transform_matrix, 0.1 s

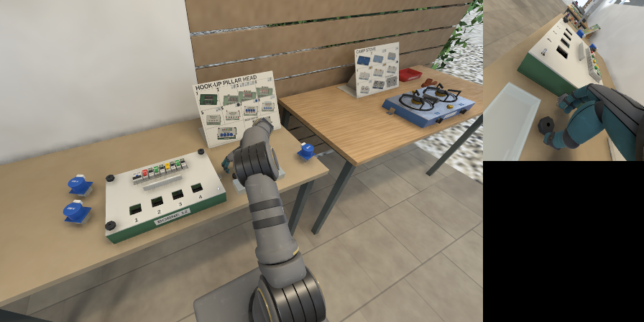R 545 -97 49, -1 0 -100, 31 95 0, 46, tips 13 10 105, 18 68 105, 4 69 105. Base. Camera 14 124 665, 64 -30 -70, -43 -90 0
matrix: -0.950 0.312 -0.005 0.545 0.313 0.950 -0.003 -0.097 0.004 -0.005 -1.000 0.049; gripper: 0.046; thumb: 0.013 0.010 0.105; index: 0.018 0.068 0.105; middle: 0.004 0.069 0.105
base: 0.000 0.000 0.000

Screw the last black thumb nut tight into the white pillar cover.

matrix: -0.950 0.313 -0.002 0.544 0.312 0.950 0.005 -0.097 0.003 0.004 -1.000 0.028; gripper: 0.036; thumb: 0.013 0.015 0.105; index: 0.018 0.063 0.105; middle: 0.004 0.064 0.105
